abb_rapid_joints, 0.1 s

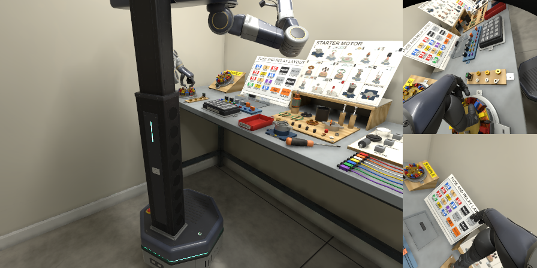R joints 73 77 -49 103 70 -98 17, 462 -373 1237, 0 0 -100, 100 0 0, 96, tips 15 -12 123, 21 106 124, 4 106 125, -13 107 122, -28 104 102. L joints -15 26 45 87 19 -113 -97, 444 209 934, 2 2 -100, -21 98 2, 11, tips 18 -28 106, 18 -65 108, 6 -43 71, -10 -41 61, -22 -40 55. Torso joints 700. Base. Camera -862 -655 1267, 79 46 -40, 50 -87 -1
T_ROB_R: MoveAbsJ [72.7,77.0,-48.7,102.9,70.4,-97.7,16.9], vmax, fine, tool0;
T_ROB_R: g_MoveTo 96.0;
T_ROB_R: Set_thumb [15.0,-12.0,123.1];
T_ROB_R: Set_index [21.1,105.6,124.2];
T_ROB_R: Set_middle [4.0,106.3,125.3];
T_ROB_R: Set_ring [-12.5,106.7,121.6];
T_ROB_R: Set_little [-28.1,104.4,102.2];
T_ROB_L: MoveAbsJ [-15.3,25.9,44.9,87.5,19.0,-112.9,-97.1], vmax, fine, tool0;
T_ROB_L: g_MoveTo 11.0;
T_ROB_L: Set_thumb [17.8,-28.5,106.5];
T_ROB_L: Set_index [18.0,-65.4,108.2];
T_ROB_L: Set_middle [6.3,-43.5,70.7];
T_ROB_L: Set_ring [-9.9,-40.8,60.8];
T_ROB_L: Set_little [-21.7,-39.7,54.9];
Set_torso [700.3];
Set_base [0.0,0.0,0.0];

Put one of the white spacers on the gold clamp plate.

T_ROB_R: MoveAbsJ [72.7,77.0,-48.6,103.0,70.4,-97.7,17.0], vmax, fine, tool0;
T_ROB_L: MoveAbsJ [-14.9,20.1,37.6,89.1,25.0,-115.0,-99.4], vmax, fine, tool0;
T_ROB_L: g_MoveTo 11.4;
T_ROB_L: Set_thumb [17.8,-28.5,106.9];
T_ROB_L: Set_index [18.0,-65.9,107.6];
T_ROB_L: Set_middle [6.3,-43.9,73.8];
T_ROB_L: Set_ring [-9.9,-39.5,63.9];
T_ROB_L: Set_little [-20.9,-38.9,58.4];
Set_base [-0.1,0.0,0.0];
